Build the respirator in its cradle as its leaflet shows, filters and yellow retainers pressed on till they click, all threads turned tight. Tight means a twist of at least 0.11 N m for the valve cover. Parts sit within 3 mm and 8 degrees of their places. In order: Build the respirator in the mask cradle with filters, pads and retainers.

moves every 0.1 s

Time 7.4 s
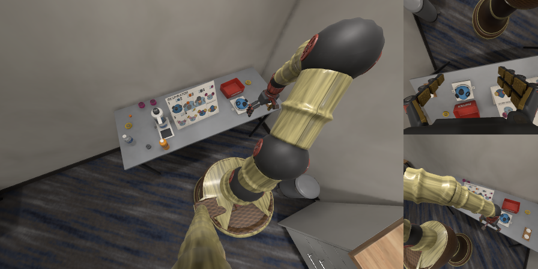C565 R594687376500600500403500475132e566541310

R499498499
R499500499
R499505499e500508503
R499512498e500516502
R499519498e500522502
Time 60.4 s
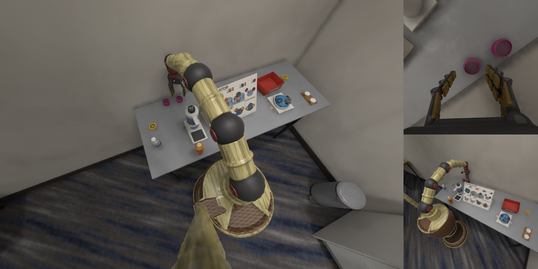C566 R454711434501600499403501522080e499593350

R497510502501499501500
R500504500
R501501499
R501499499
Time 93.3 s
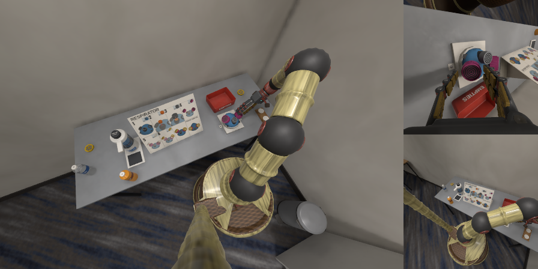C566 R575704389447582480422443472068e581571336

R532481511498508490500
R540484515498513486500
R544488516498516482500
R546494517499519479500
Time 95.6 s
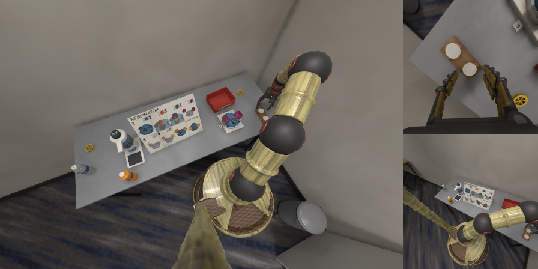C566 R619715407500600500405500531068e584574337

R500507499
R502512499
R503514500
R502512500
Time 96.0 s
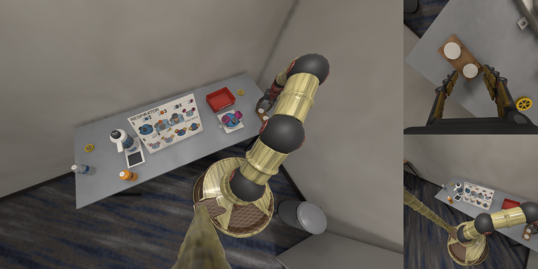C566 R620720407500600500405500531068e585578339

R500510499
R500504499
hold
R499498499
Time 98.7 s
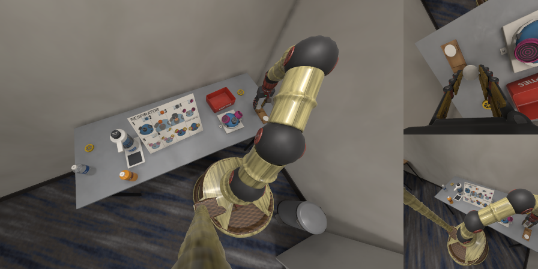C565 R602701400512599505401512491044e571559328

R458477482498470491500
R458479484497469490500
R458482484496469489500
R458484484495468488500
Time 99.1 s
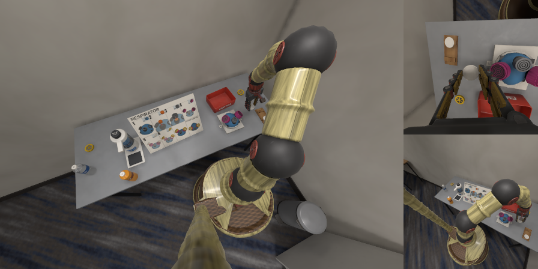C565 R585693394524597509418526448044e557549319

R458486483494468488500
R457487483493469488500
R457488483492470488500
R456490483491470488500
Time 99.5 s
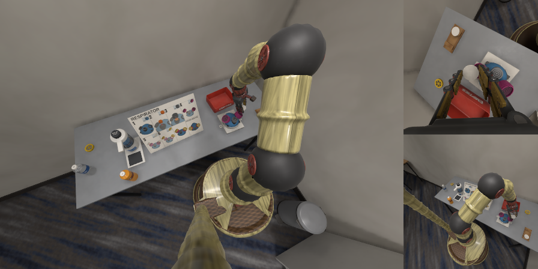C565 R568688387537592514455530416044e545544311

R455493482491471487500
R454496481490473487500
R453500482490475488500
R454504483490477489500
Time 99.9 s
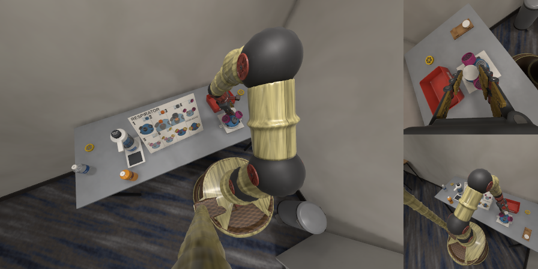C565 R548687380548586518497522403044e533543307

R460513484491481491500
R469521487492485493500
R481526492494489495500
R493526496496493496500
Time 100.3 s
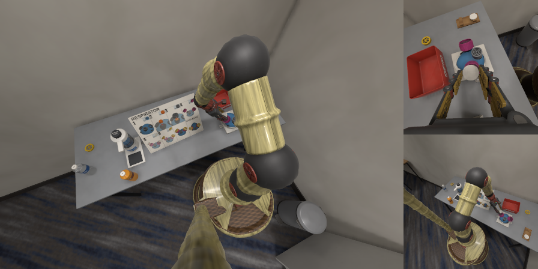C565 R537696375553582520519511403044e523548311

R501522499498496498500
R505515500499498500500
R505507500
R504502500
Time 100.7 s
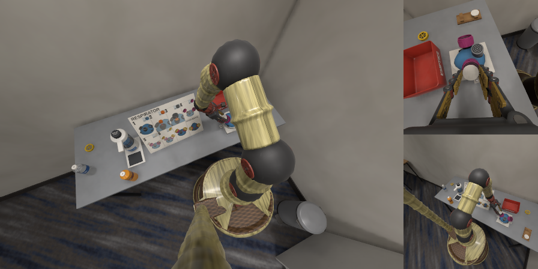C565 R538702375554582520522510403044e521553315

R502500500
hold
hold
R501499499
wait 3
R502499500
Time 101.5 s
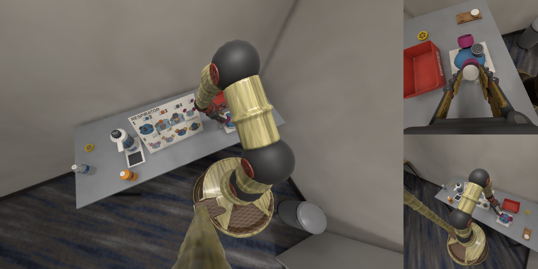C565 R538703375554582520522510403044e521553316

R503499500
hold
hold
R501498499
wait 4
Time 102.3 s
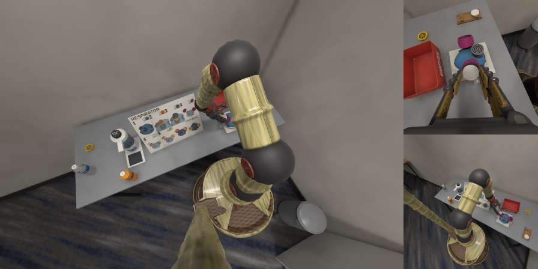C565 R538703375554582520522510403044e521553316

R504501499
R506503499
R507504499501499500500
R506502500
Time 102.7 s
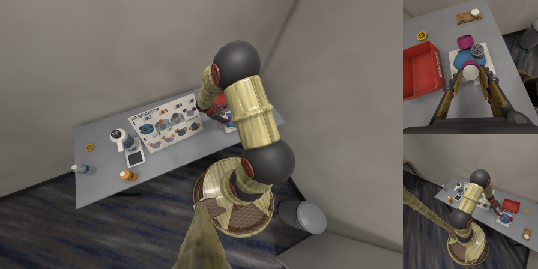C565 R540704375554582521523510403044e522554316

R504501500
R502501500
R502501500
hold
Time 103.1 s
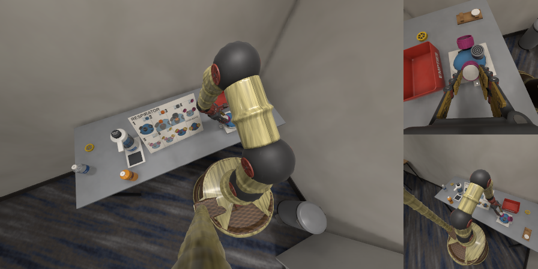C565 R541705376554582521523511403044e522555317

hold
hold
hold
R502500499500500500512
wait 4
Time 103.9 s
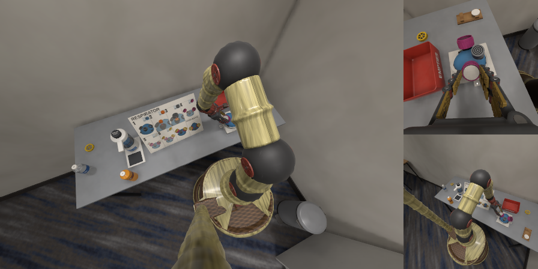C565 R541705376554582521523511403051e522555317

hold
hold
hold
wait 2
R499495499500500501512
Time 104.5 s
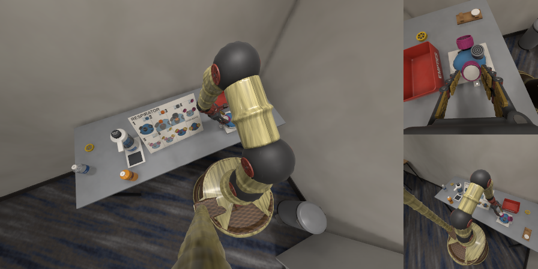C565 R541705376554582521523510403056e522555317

R497491498
R497483496501501501500
R501476495502503502500
R511470497502506504500
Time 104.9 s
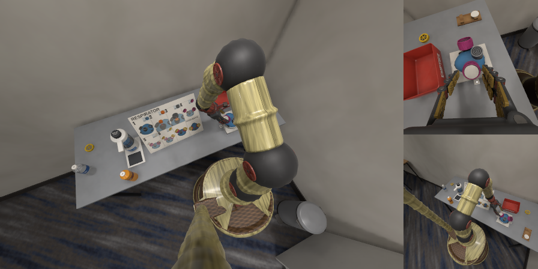C565 R540699374553582522521512403066e523550312

R522469499503508506500
R536475502504511508500
R546482504505514509500
R553489507505517511500
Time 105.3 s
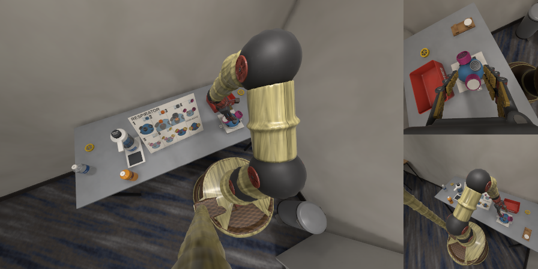C565 R553689376546587519504519402068e534542305

R555494509506519512500
R555499508506521513500
R554502508505523513500
R553503508504524513500
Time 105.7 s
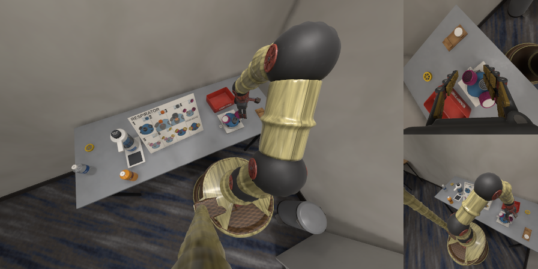C565 R575689380533593513470524407068e548541307

R552506509504524513500
R551508509503524512500
R551510509502525511500
R550513508501524511500
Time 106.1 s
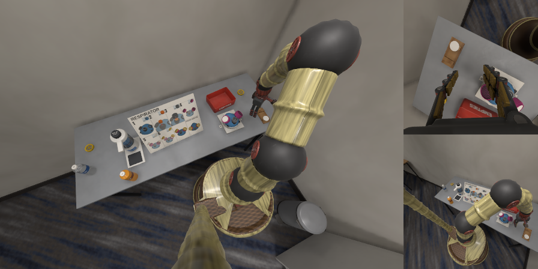C565 R596693384519598507436518425068e562544315

R550515508500523510500
R549518509499521509500
R546522508499519508500
R539525507499516506500
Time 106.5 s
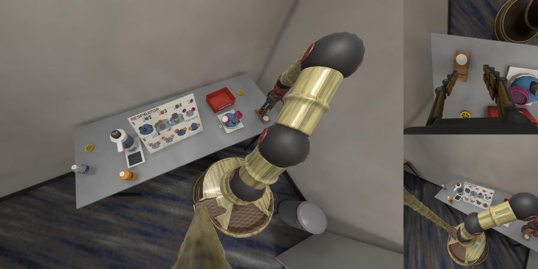C565 R617701388505600502414505449068e579555323

R531527505499512504500
R520525503500508502500
R511522501500505501500
R504515500
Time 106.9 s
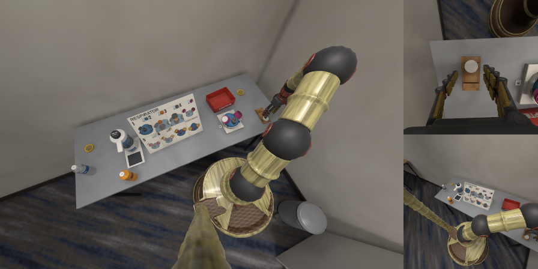C566 R626713390500600500408500461068e588566329

R501510499
R500504499501500499500
R500501499
hold
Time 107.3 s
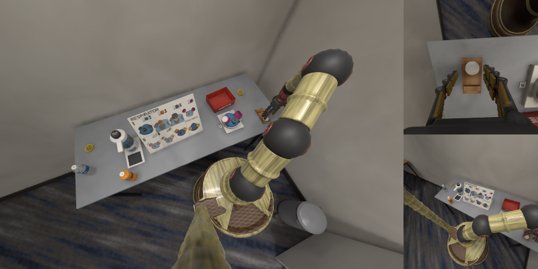C565 R627716390500600500408500462068e589568331

R499499499
hold
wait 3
R498498498
hold
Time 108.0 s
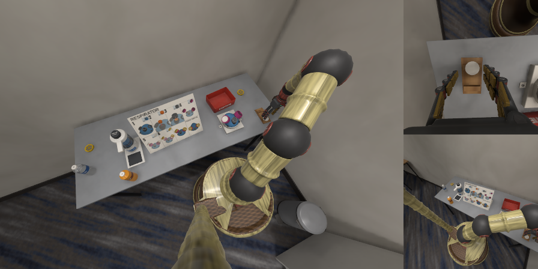C565 R627716390500600500408500462068e589568331

R498497498
hold
R499498499
hold
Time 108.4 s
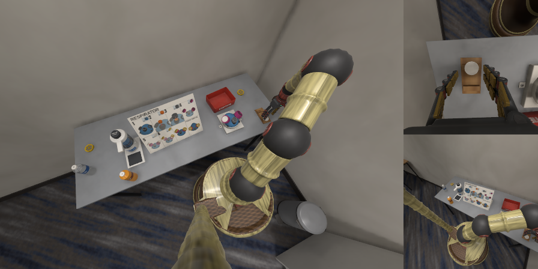C565 R627716390500600500408500462068e589568331

hold
hold
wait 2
R499502499
R499506498
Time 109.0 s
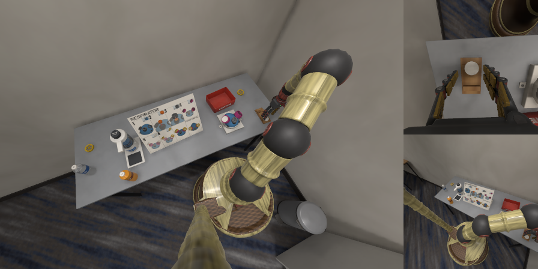C565 R627717390500600500408500462068e589568331

R498511497
R498513497
R498512498
R499509499
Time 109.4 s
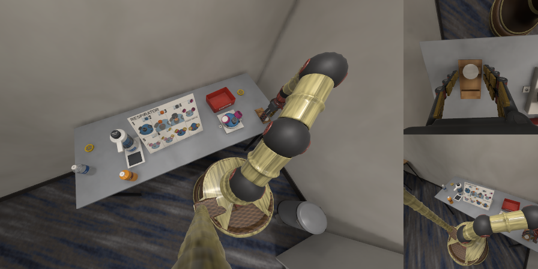C565 R626723389500600500408500462068e590571332

R500504499
hold
hold
R499498499
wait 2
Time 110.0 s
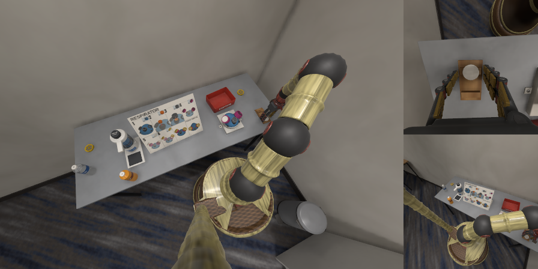C565 R626724389500600500408500462068e591573333

R499498499500500500474
hold
hold
hold
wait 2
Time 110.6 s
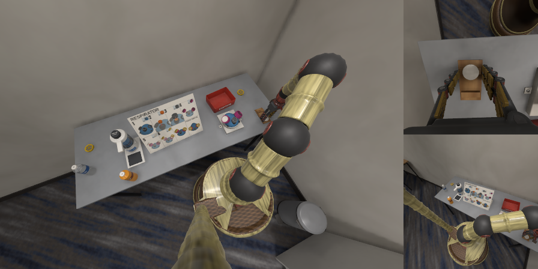C565 R626724389500600500408500462057e591572333

hold
hold
R500499499500500500496
hold
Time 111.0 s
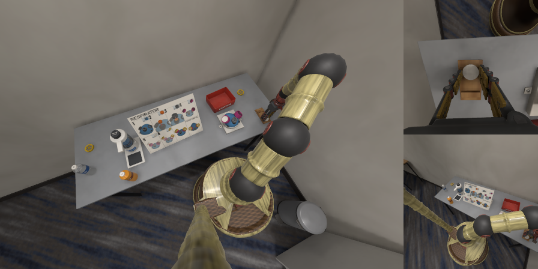C565 R626724390500600500408500462044e591573333

R500496499
R499492498
R498485499500502501500
R495478499499505502500
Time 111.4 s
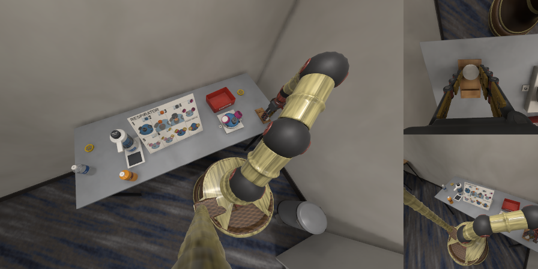C566 R626720389499600500407499463044e590571332

R490472500498510504500
R483469501497515506500
R476469502495522508500
R470470502493528510500
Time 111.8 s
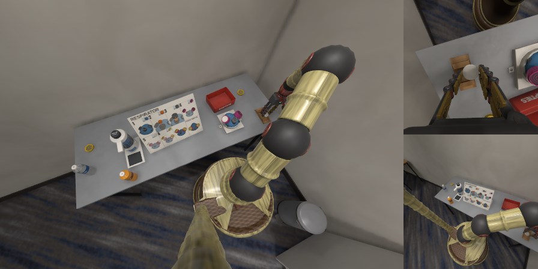C565 R618708390490599496401490489044e587565330

R465473502490532512500
R463476502488533513500
R462480502486534512500
R460484501484534511500
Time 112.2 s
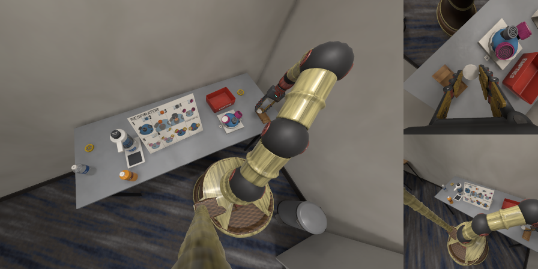C565 R603699391470595488411477539044e585563331

R458487501483533510500
R457490500482531510500
R458495499482527509500
R461501498484522507500
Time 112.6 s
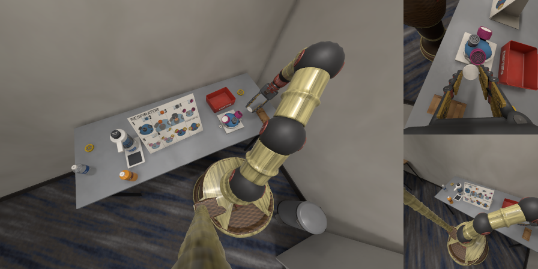C565 R586696391453586481437483576044e583565334

R466507497488517505500
R473511495491512503500
R481511495495507502500
R488509496498503501500
